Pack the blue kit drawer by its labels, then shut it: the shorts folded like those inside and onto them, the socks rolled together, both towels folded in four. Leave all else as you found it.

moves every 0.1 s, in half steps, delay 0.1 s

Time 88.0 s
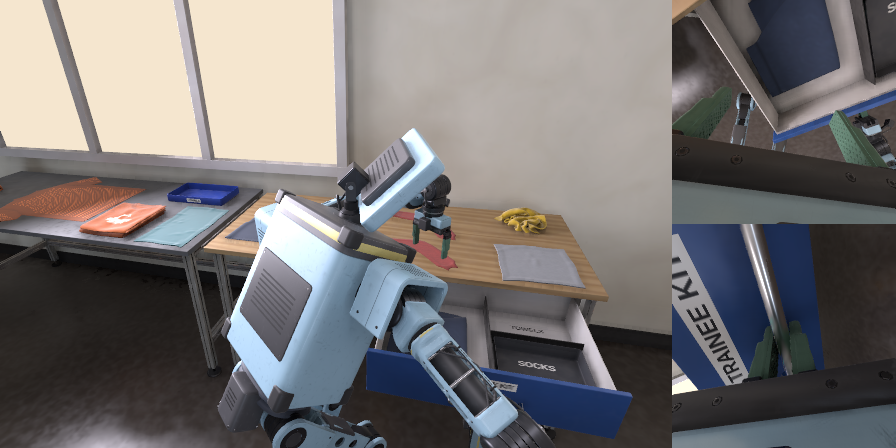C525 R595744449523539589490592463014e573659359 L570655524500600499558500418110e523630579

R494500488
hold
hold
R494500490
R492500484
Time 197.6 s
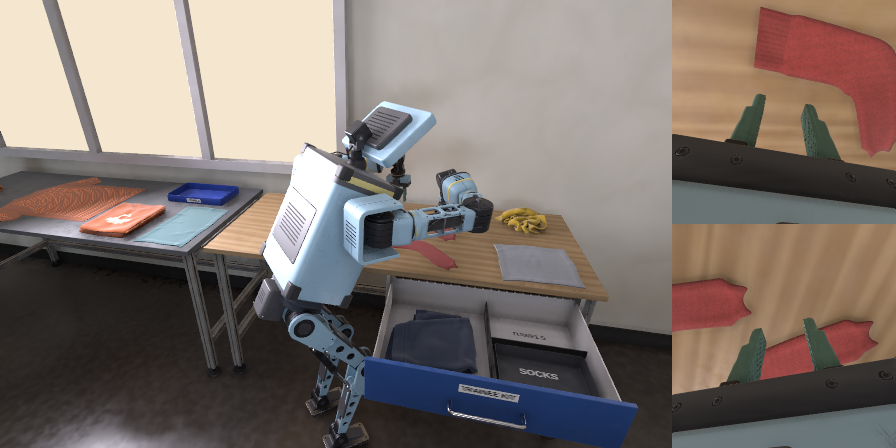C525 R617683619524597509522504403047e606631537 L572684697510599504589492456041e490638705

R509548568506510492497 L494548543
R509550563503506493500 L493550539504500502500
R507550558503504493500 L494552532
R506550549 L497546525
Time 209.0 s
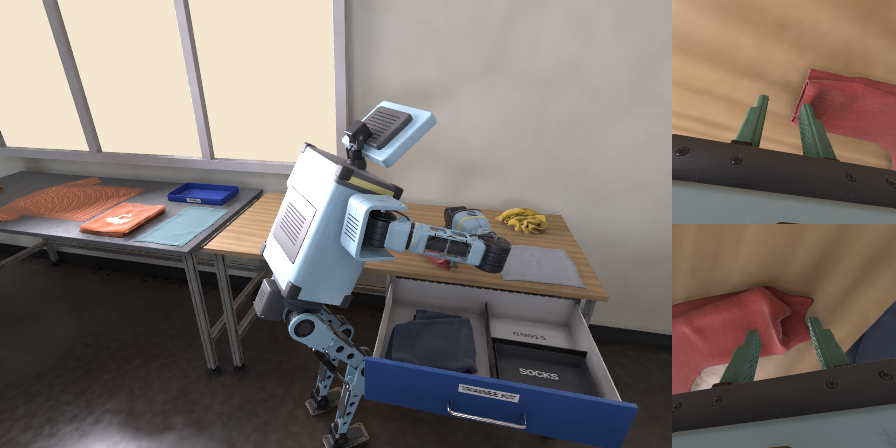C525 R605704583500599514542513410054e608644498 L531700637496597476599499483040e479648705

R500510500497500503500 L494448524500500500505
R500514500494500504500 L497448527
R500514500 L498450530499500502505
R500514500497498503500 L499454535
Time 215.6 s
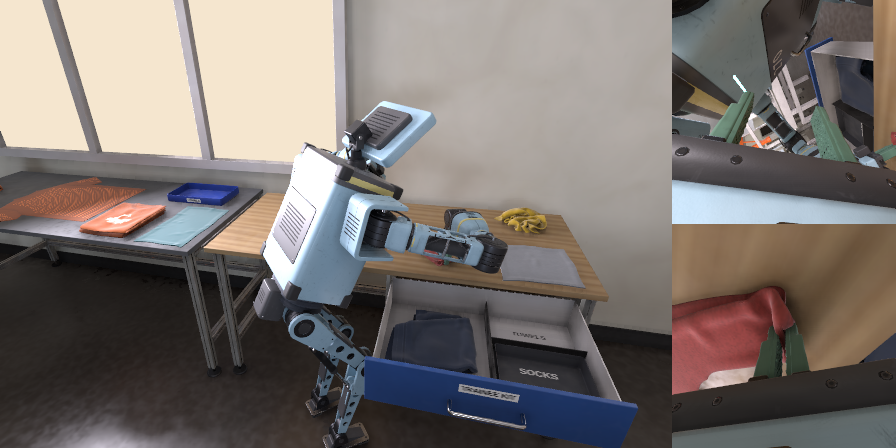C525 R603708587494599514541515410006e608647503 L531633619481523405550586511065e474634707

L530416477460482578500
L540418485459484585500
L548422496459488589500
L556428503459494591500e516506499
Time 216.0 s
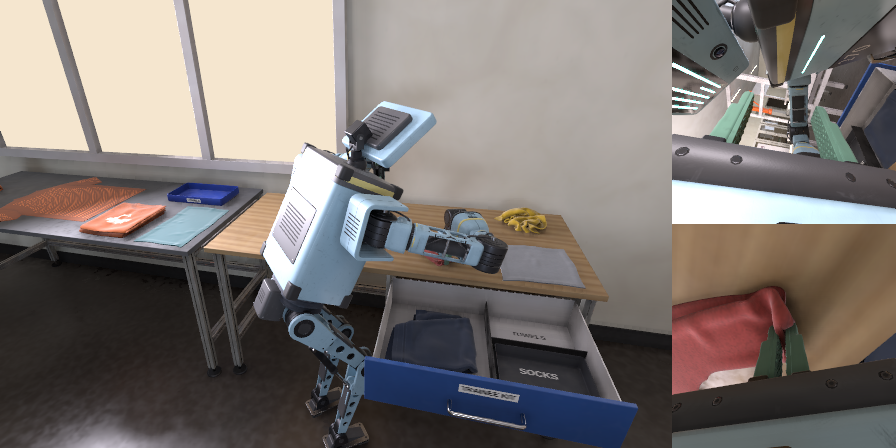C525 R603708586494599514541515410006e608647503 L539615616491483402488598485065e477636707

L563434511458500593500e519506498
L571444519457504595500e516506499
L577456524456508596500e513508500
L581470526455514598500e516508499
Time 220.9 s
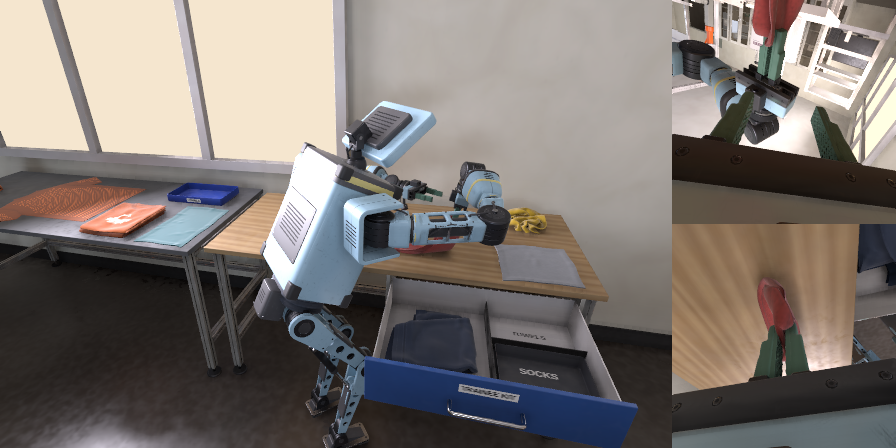C525 R610661595482597516461508408006e611625512 L598646616572500430570500572065e497644703

R510442518497528507500
R508444517499528508500
R503450517499524506500
R501456516498522505500
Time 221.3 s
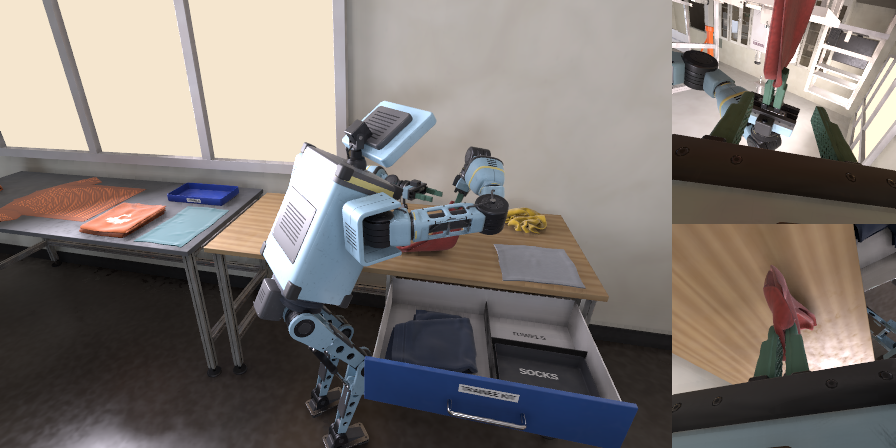C525 R612649598480596519443504418006e610619516 L598646616572500430570500572065e497644702

R500462515498520505500
R499468513498516505500
R498472510498514504500
R497478507501510503500
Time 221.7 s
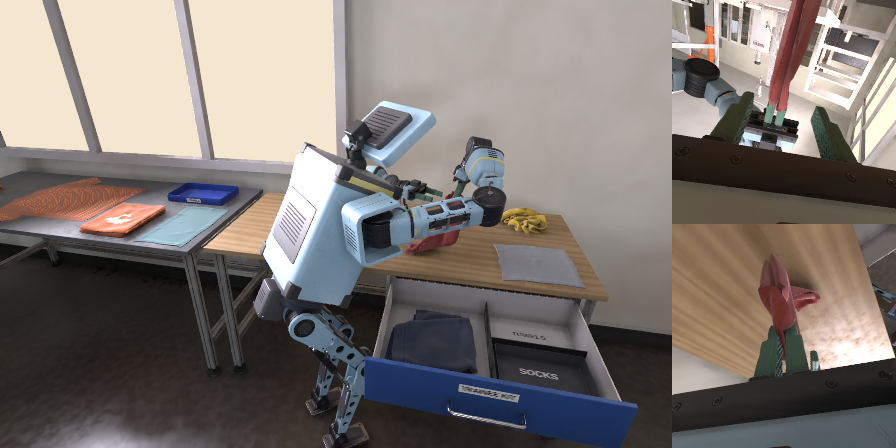C525 R612642601479596520433501425006e609616520 L598646616572500430570500572065e497644702

R498488505501506503500
hold
hold
hold
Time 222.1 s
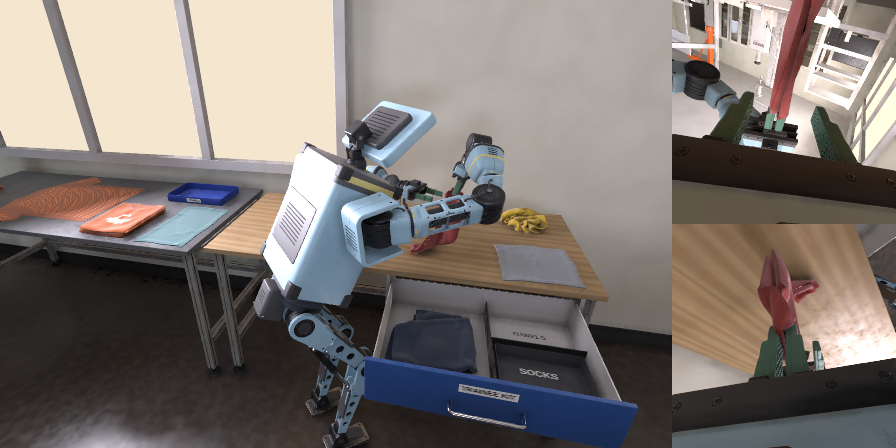C525 R611640602479595521430500428006e609614521 L598646616572500430570500572065e497644703

hold
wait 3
R493500506499500497500
R485500513497500497500
R477500521497500497500
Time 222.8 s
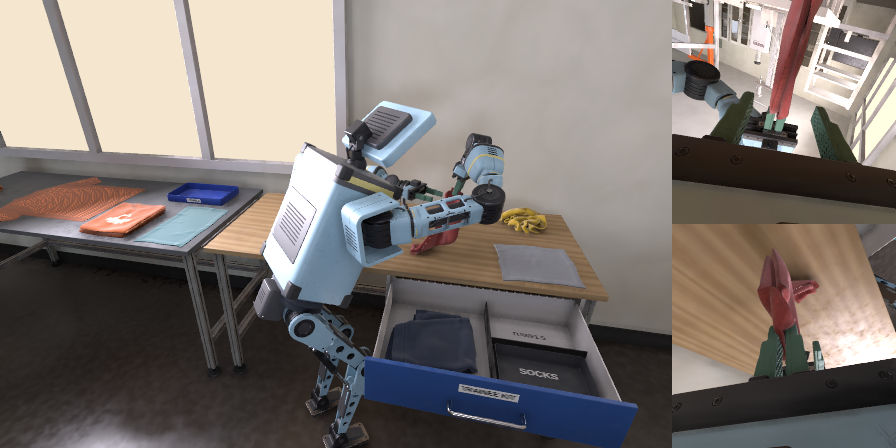C525 R611640603479596520430500428006e609614521 L598646616572500430570500572065e497644703

R472500527497500497500e494484524
R469500530495500496500e492482527
R468500532495500496500
R468500532495500496500
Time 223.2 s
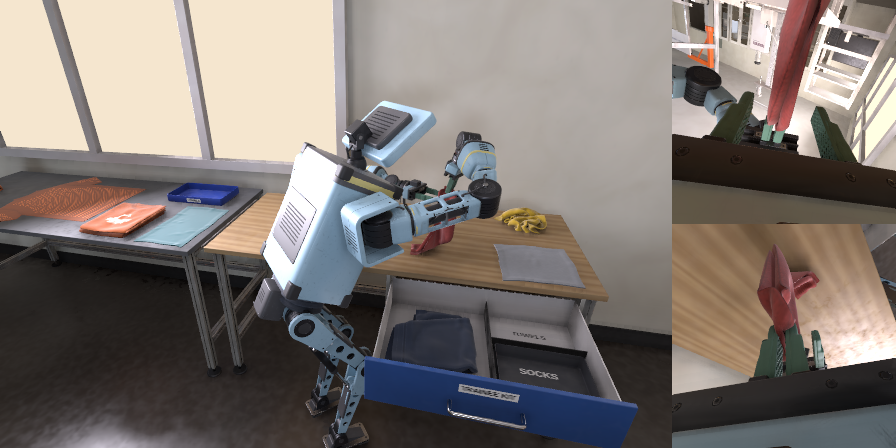C525 R604640609482597517431500428006e607611528 L598646616572500430570500572065e497644703

R468500532495500496500
R469502530495500496500
R471500526495500496500
R477500522497500497500
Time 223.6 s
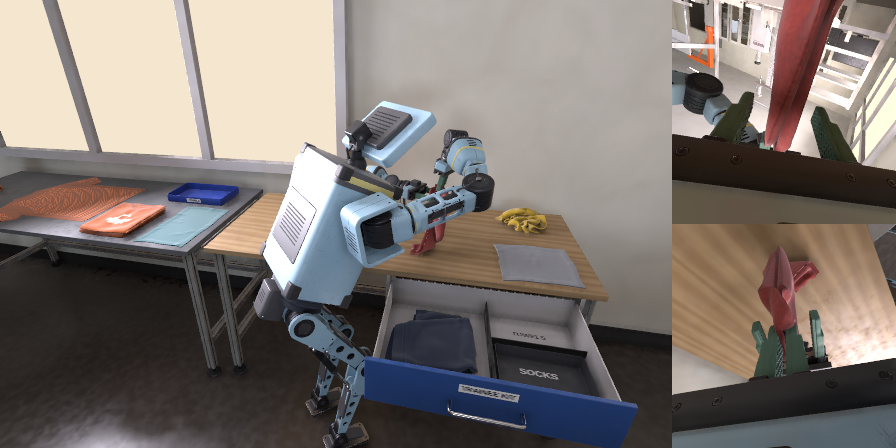C525 R597640616486598514431500428006e604609536 L598646616572500430570500572065e497644703

R484500517499500497500
R492500507
hold
hold
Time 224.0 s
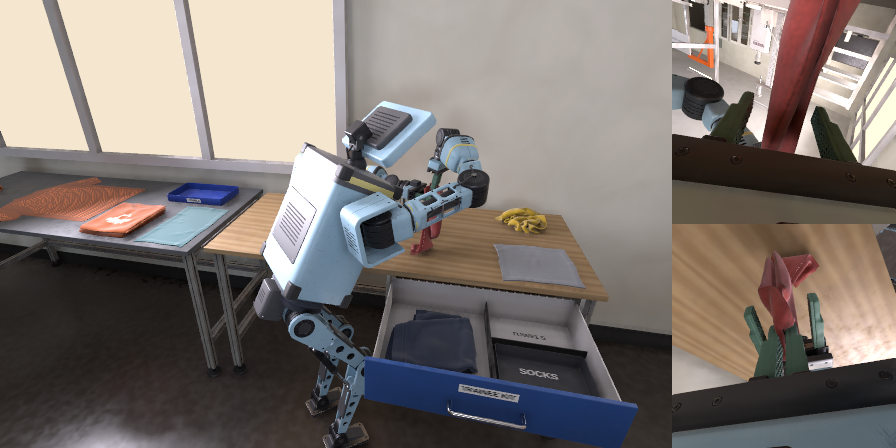C525 R594640619487598513431500428006e603608539 L598646616572500430570500572065e497644703

hold
hold
hold
hold
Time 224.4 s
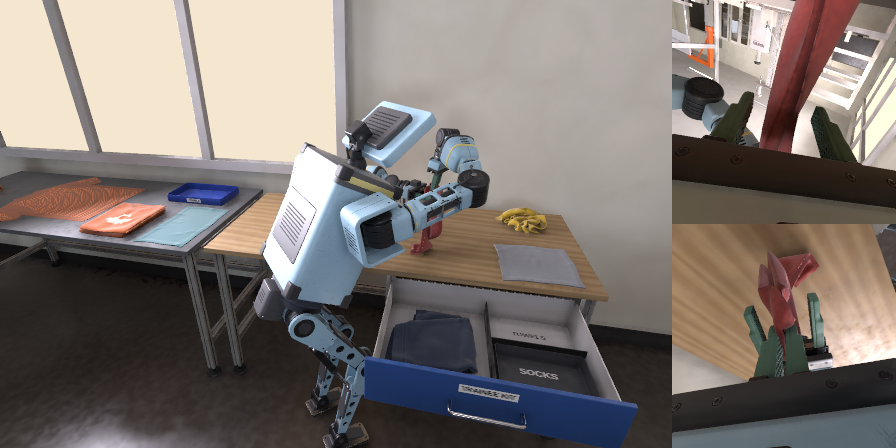C525 R594640619487598513431500428006e603608539 L598646616572500430570500572065e497644703

hold
hold
hold
hold
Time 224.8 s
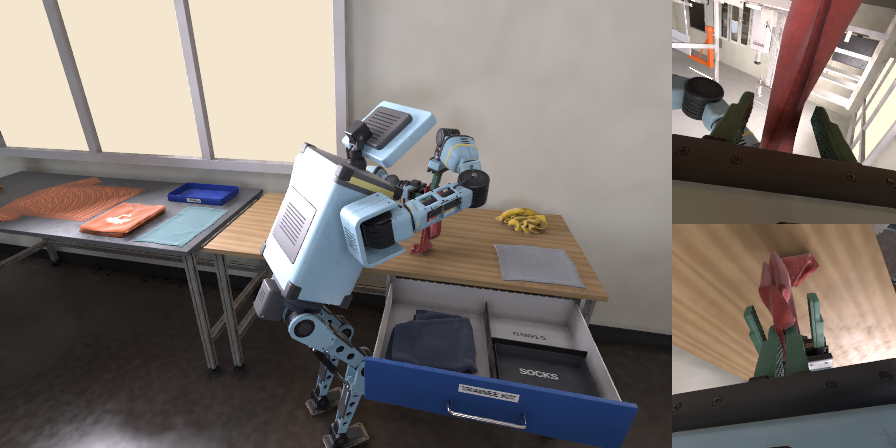C525 R594640619487598513431500428006e603608539 L598646616572500430570500572065e497644703

hold
hold
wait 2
L500500500500500500485
hold
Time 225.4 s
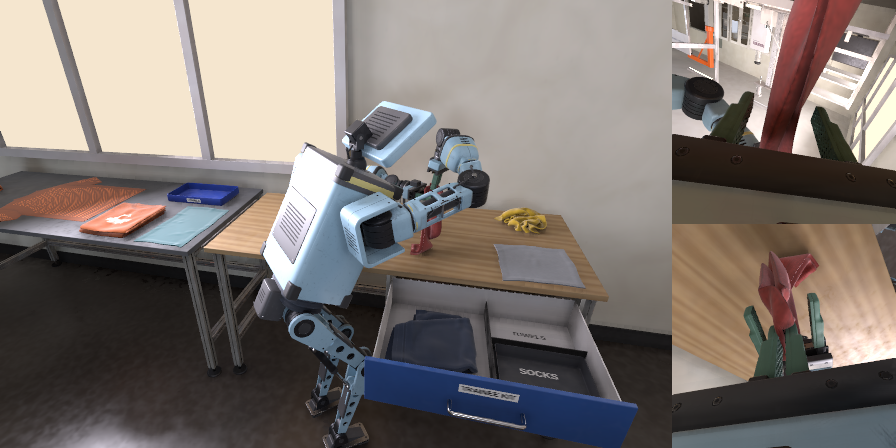C525 R594640619487598513431500428006e603608539 L598646616572500430570500572065e497644703

hold
hold
L500500500500500500485
hold
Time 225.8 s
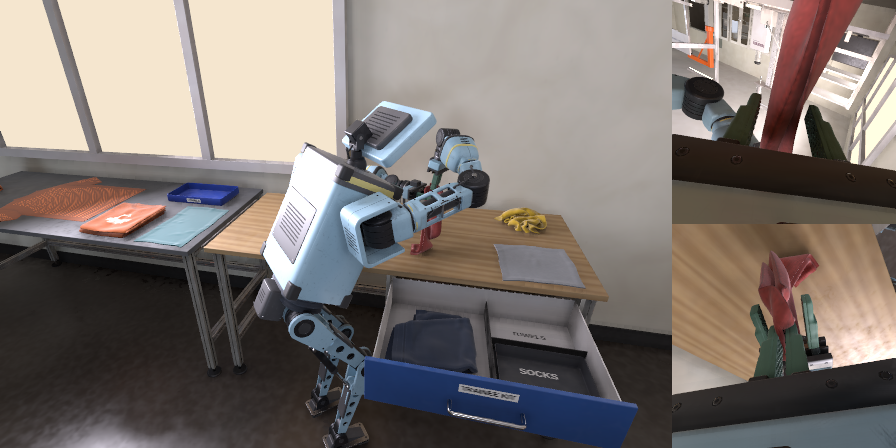C525 R594640619487598513431500428006e603608539 L598646616572500430570500572050e497644703

hold
hold
L500500500500500500485
hold
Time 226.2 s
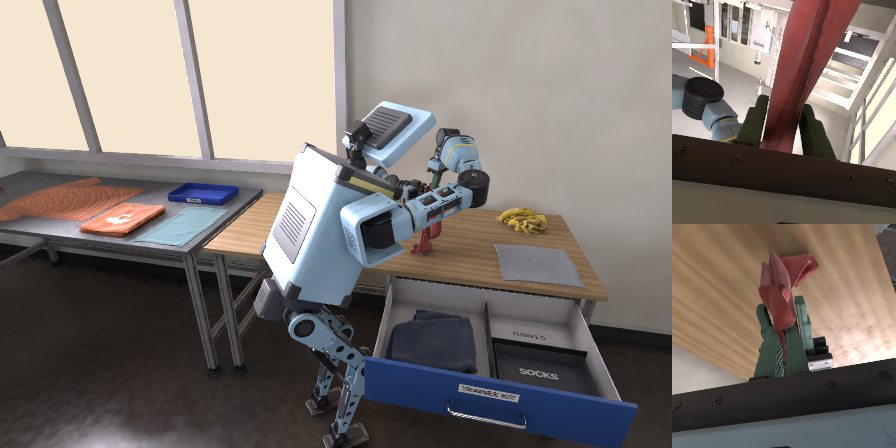C525 R594640619487598513431500428006e603608539 L598646616572500430570500572028e497644703

hold
hold
L500500500500500500489
hold
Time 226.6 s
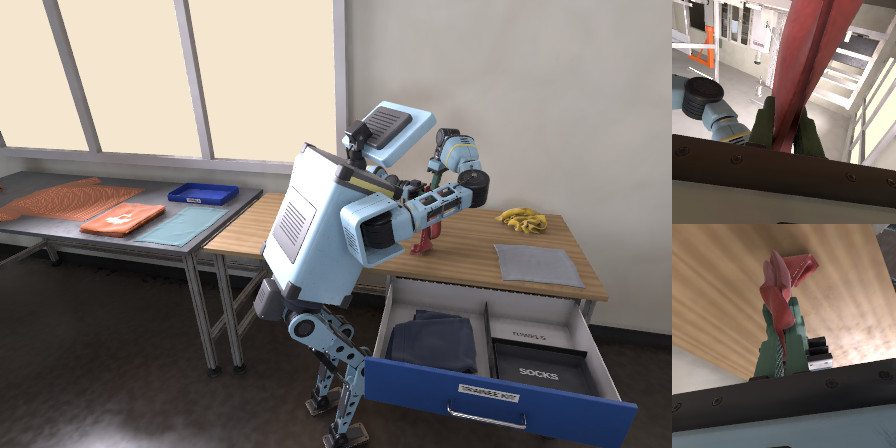C525 R594640619487598513431500428006e603608539 L598646616572500430570500572007e497644703

L500500500500500500493
hold
hold
hold
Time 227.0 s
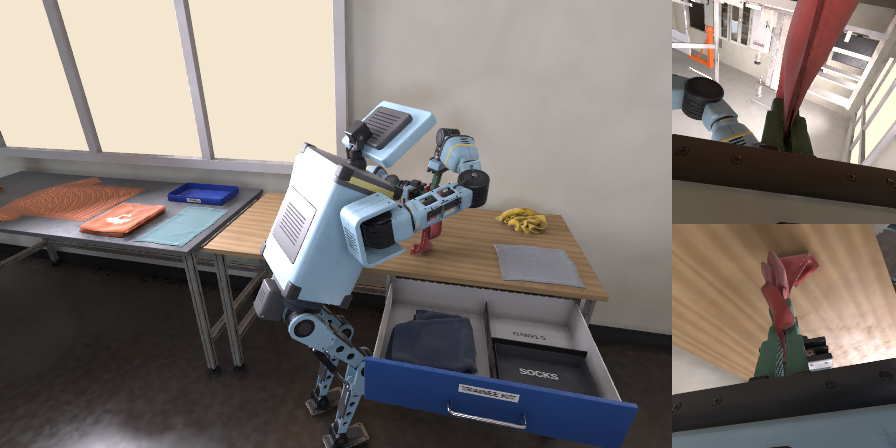C525 R594640619487598513431500428006e603608539 L598646616572500430570500572004e497644703

hold
hold
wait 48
R499500502500500500510
hold
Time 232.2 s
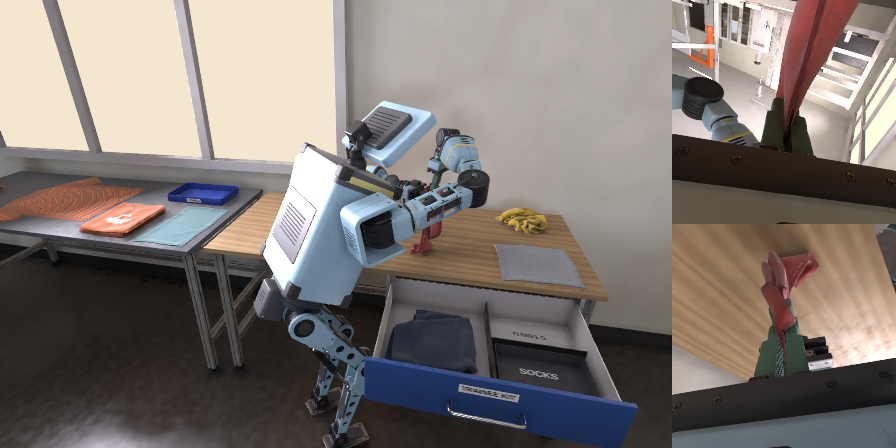C525 R594640619487598513431500428007e603608539 L598646616572500430570500572004e497644703

R500500500
hold
R500500500500500500514
hold
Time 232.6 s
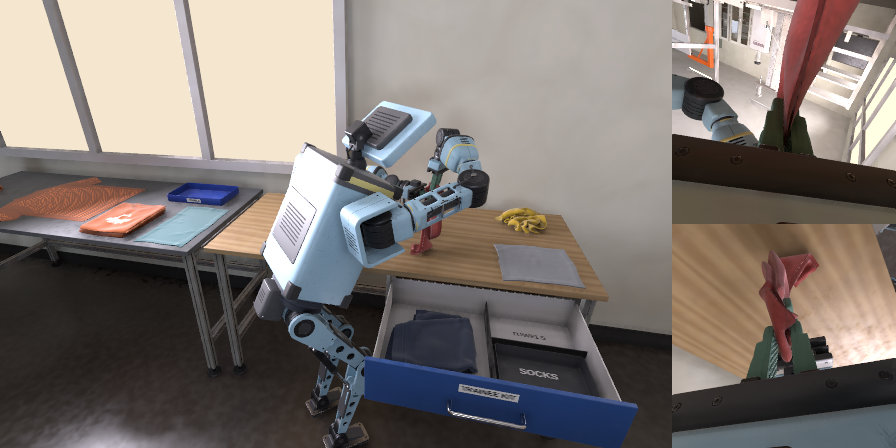C525 R594640619487598513431500428030e603608539 L598646616572500430570500572004e497644703

hold
hold
R501492498
R504478495501500503500
R509464489505500504500
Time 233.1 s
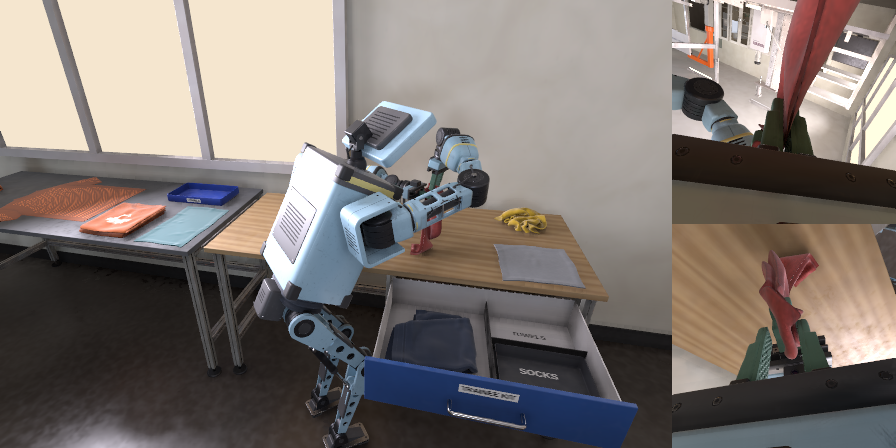C525 R594639619487598513431500428030e603608539 L598646616572500430570500572004e497644703

R519454482507500508500
R530454472507500508515
R540464461507500508500
R547476455509500509530
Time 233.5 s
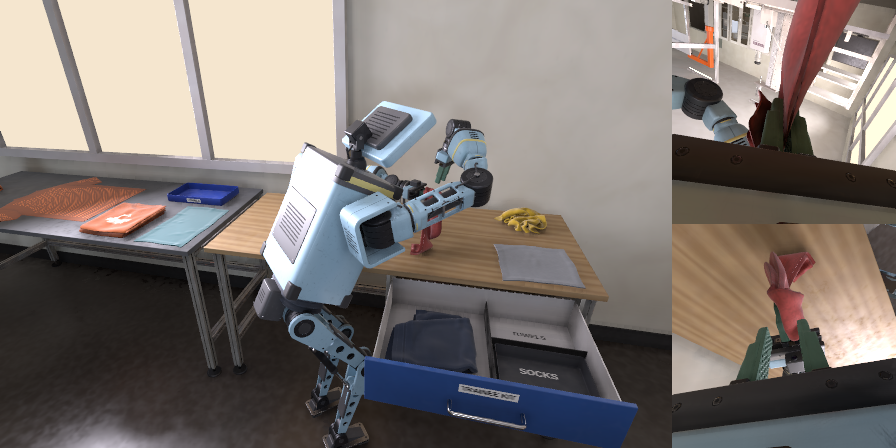C525 R601628612481596519431500428044e605606532 L597646616572500430570500572004e497644703

R550490453508500510500e514508449
R548500452507500510515
R547508455507500508500
R539512463506500507507
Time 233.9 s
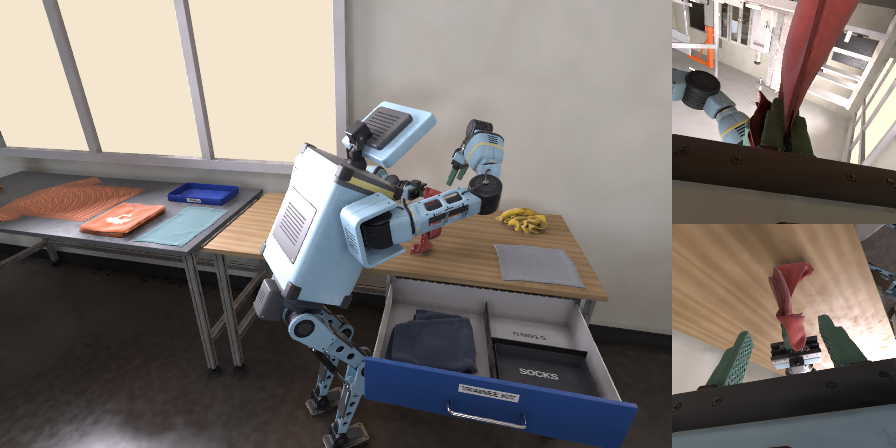C525 R611628602474593525431500428073e608609522 L598646616572500430569500572004e497644703

R530512472505500504500
R518508484503500503500
R508504493
hold
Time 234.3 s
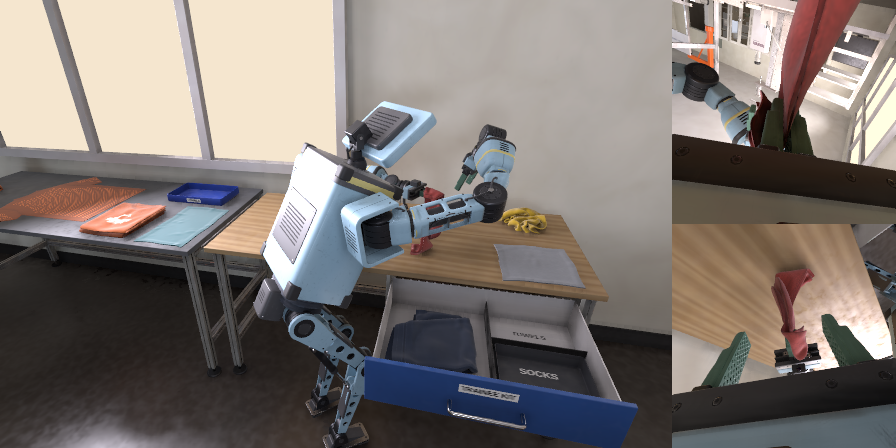C525 R616630598472592527431500428080e609612518 L598646616572500430570500572004e497644703

hold
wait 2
L500500500506500496500
L500500500511500490500
L500498500516502485500
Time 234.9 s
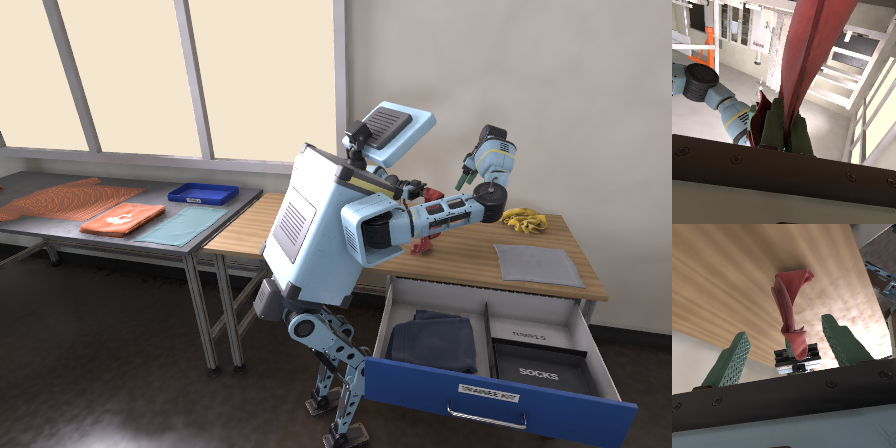C525 R616630598472592527431500428080e609612518 L598646616572500430569498572004e498643703

L500500500523502479500
L500500500528500473500
L500500500532500468500
L500498500536500464500
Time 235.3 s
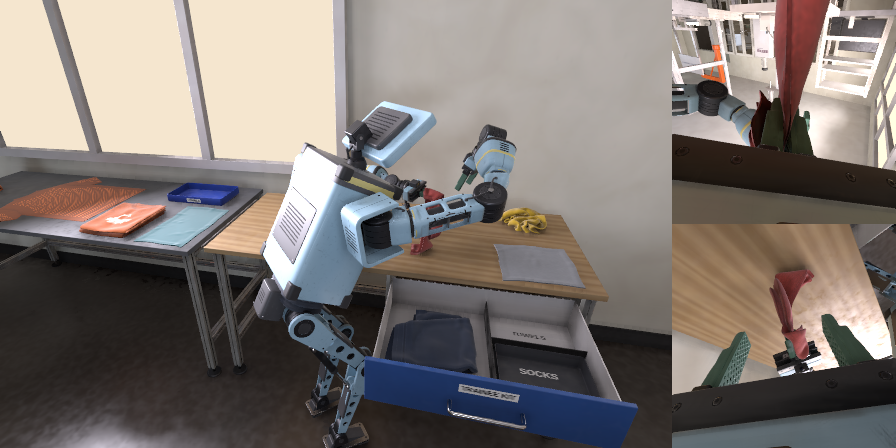C525 R616630598472592527431500428080e609612518 L597646616572501430567471568004e498643703

L500498500542502460500
L500498500547502455500
L500498500551502451500
L500498500555502446500
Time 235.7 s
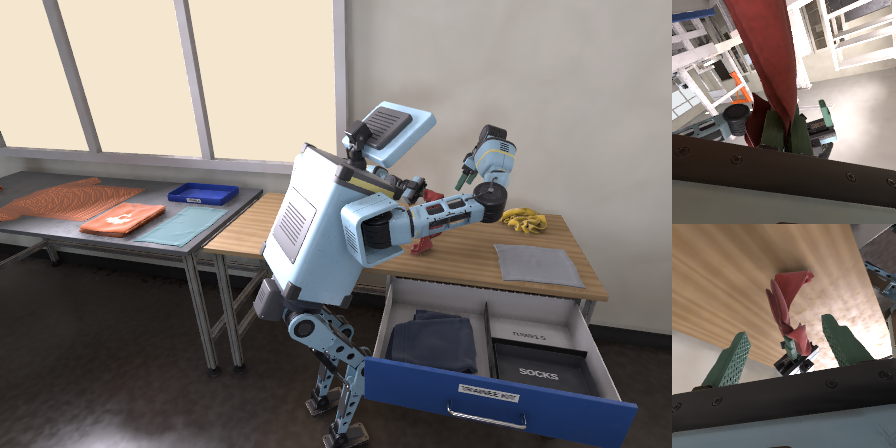C525 R616630598472592527431500428080e609612518 L598645616571501430551431551004e498643703

L500500500559502443500e503482499
L500500500563502439500
L500498500567502436500
L500500500569504435500
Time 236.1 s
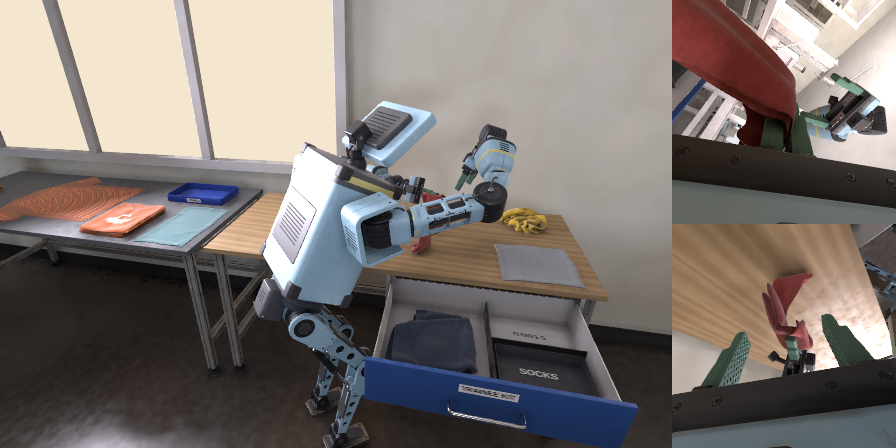C525 R616629598472592527431500428080e609612518 L598645616571502430518403516004e498641703

L499498502573504432500
L499496502574504428500
L500498500575504427500
L500498500578504426500
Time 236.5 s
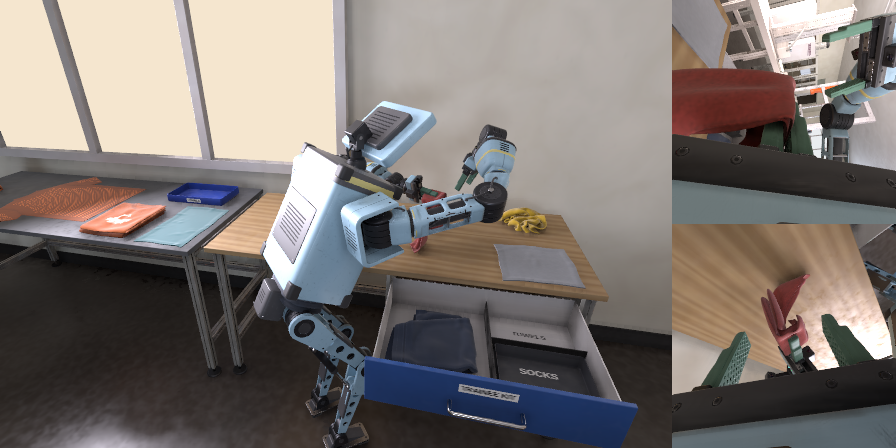C525 R616630598472592527431500428080e609612518 L597645616571504430460419456004e498638703

L499500502579506424500
L501498503579506424500
L501498503579506424500
L500498500579506424500
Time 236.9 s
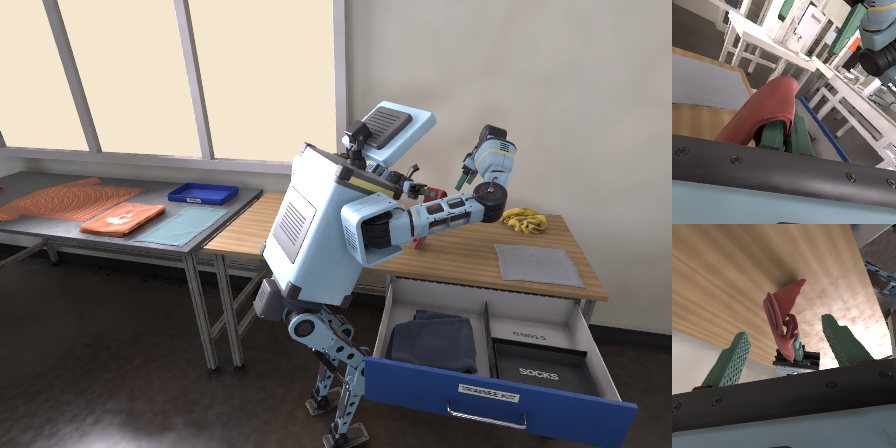C525 R616630598472592527431500428080e609612518 L598644616571505430430491429004e498636704

L499498502579506424500
L499498502578508426500
L499498502577508427500
L501498503574506428500
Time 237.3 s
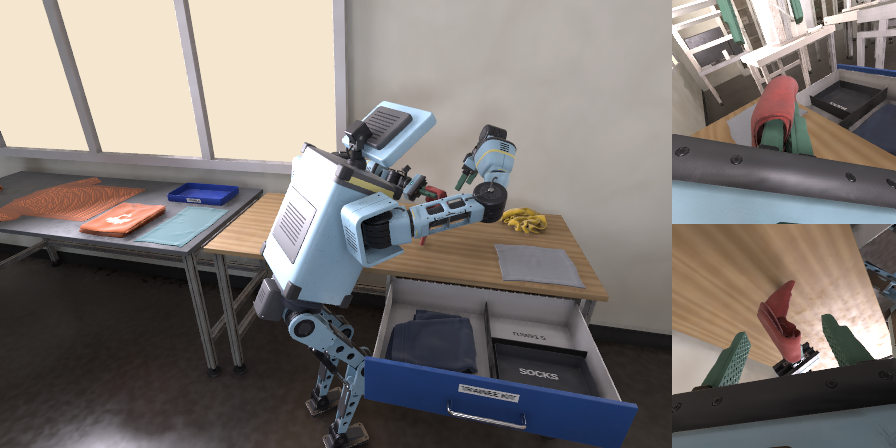C525 R616630598472592527431500428080e609612518 L597644617571506430441560446004e498635704

L501498503572506429500
L500498500568508432500
L500498500566508438500
L499498502562508440500
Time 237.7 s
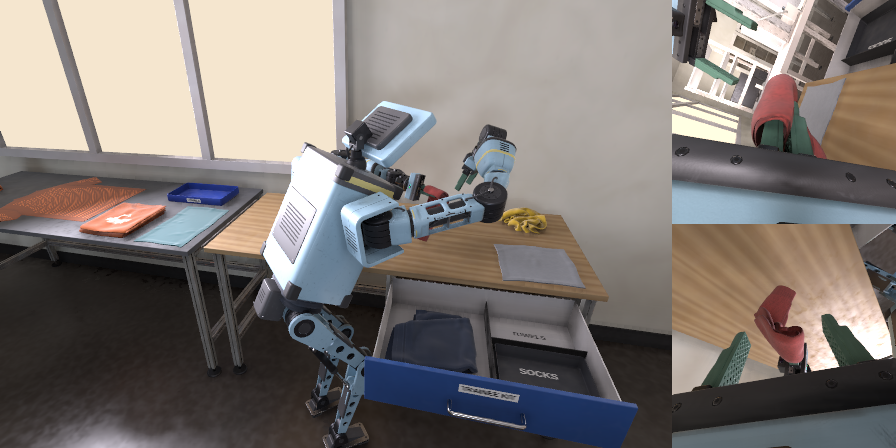C525 R616630598472592527431500428080e609612518 L598644617571508430491600501004e498632704

L499498502559508443500
L501500503555506446500
L501498503551506451500
L499498502547506455500
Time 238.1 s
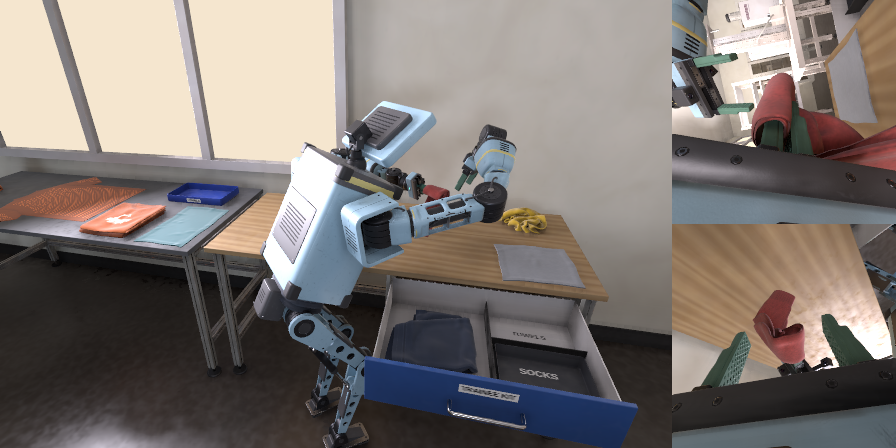C525 R616630598472592527431500428080e609612518 L598643617571509430532584544004e498631704

L500498500542506460500
L500500500538504465500
L500500500531504470500
L499498502525504474500
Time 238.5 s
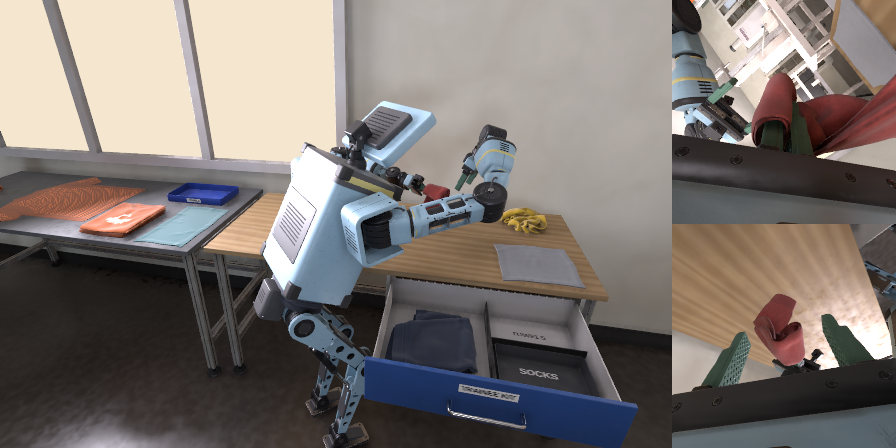C525 R616630598472592527431500428080e609612518 L598643618571510431553557563004e498629704

L501500503521504479500
L500500500516502485500
L500500500510500492500
L500500500506500496500
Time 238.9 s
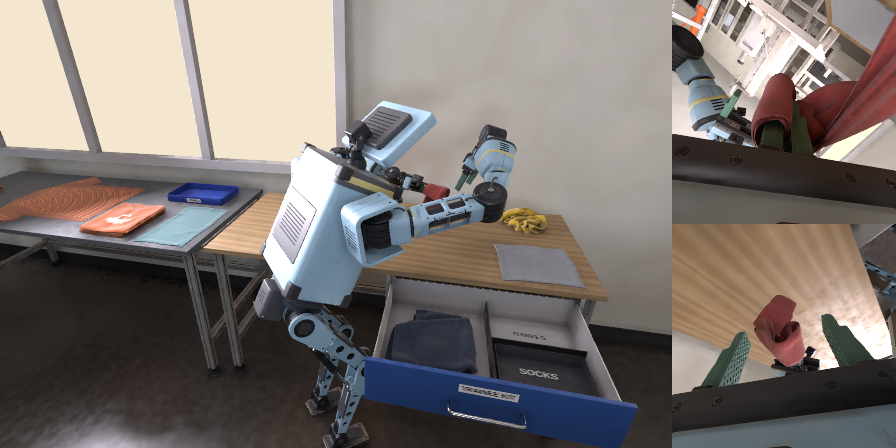C525 R616630598472592527431500428080e609612518 L598643618571510431562536569004e498629704

hold
L500500500
hold
hold
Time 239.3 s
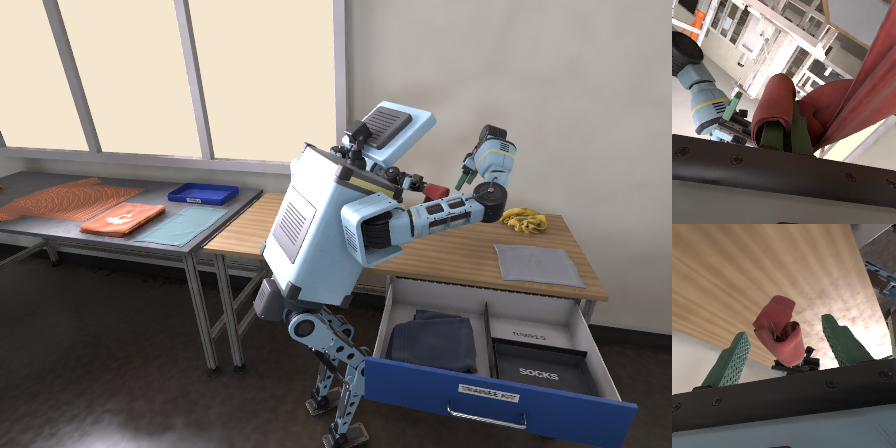C525 R616630598472592527431500428080e609612518 L598643618571510431563534570004e498628704

hold
hold
hold
hold
hold
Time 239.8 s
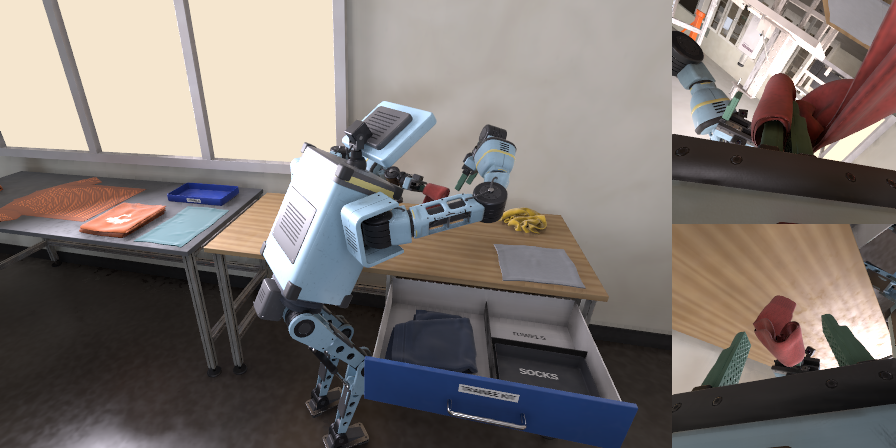C525 R616630598472592527431500428080e609612518 L598643618571510431563534570004e498628704

hold
L500500500501500498500
L499500497
L498502495505502498500
L494504489511506494500
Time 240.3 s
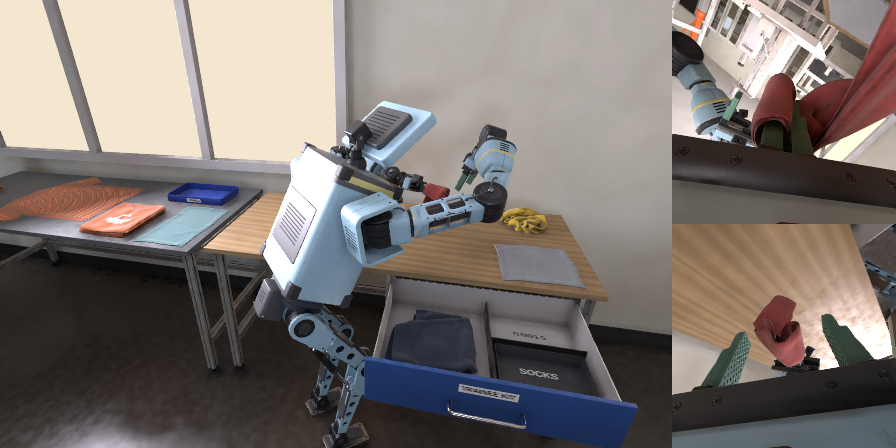C525 R616630598472592527431500428080e609612518 L597643617571510431563533570004e498628704

L492506483517508492500
L489510480524510491500
L485514480529512489500
L482518481533512486500
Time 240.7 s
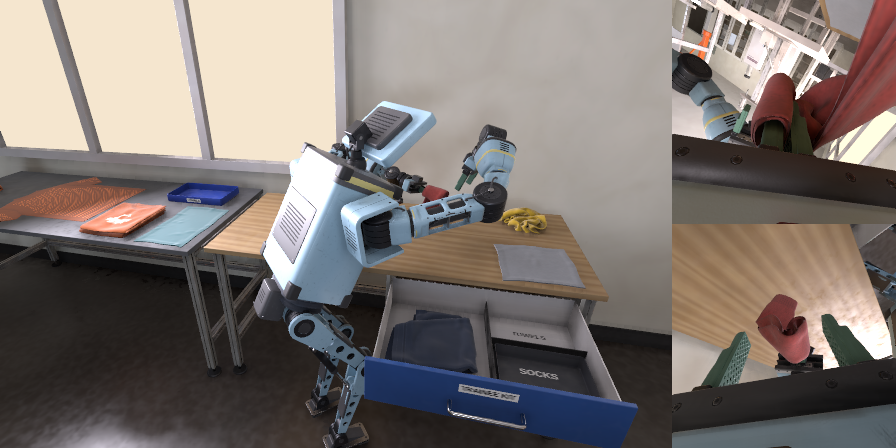C525 R616630598472592527431500428080e609612518 L595645614568517428569519570004e501622703

L482520485535512485500
L482522492540514485500
L480524500542514486500
L481524509542512486500
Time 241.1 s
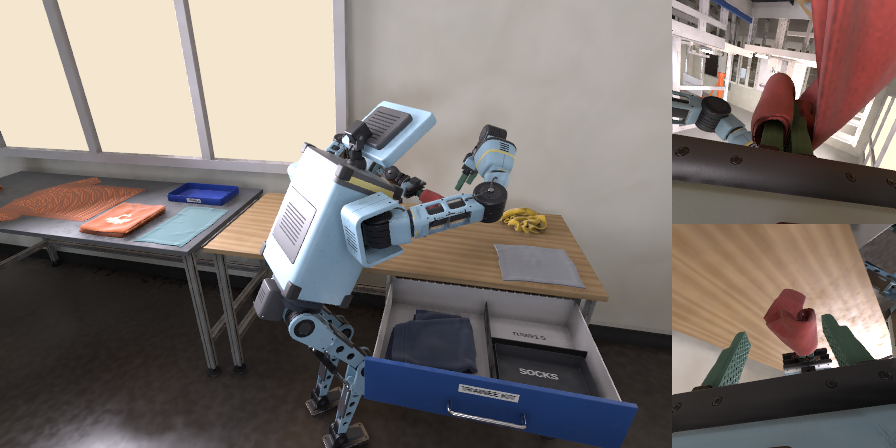C525 R616630598472592527431500428080e609612518 L591650611563530428577491564004e502609701

L483522514539512487500
L484518521536510488500
L487516525535510490500
L488512525531508490500
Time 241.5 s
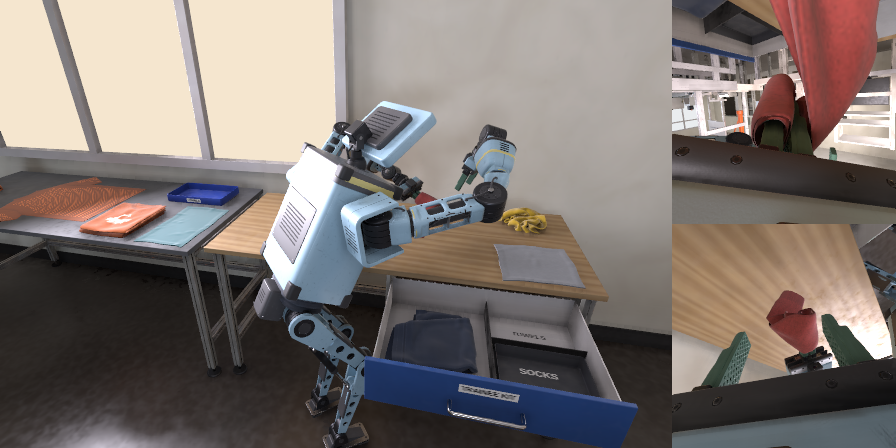C525 R616630598472592527431500428080e609612518 L587654615561544434579466551004e501596697

L489510524525506494500
L494506519518504495500
L496504514511502496500
L499502506505500498500
